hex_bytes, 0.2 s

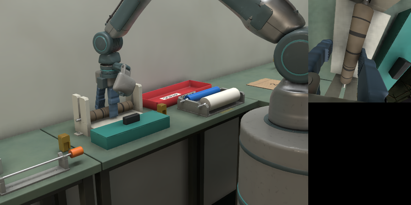R -155 408 1204, 0 100 0, 67 0 -74, 68. Base. Camera 454, -1 30 96, 100 3 0

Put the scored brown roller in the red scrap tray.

7F97FF7FA800800800B07800800800
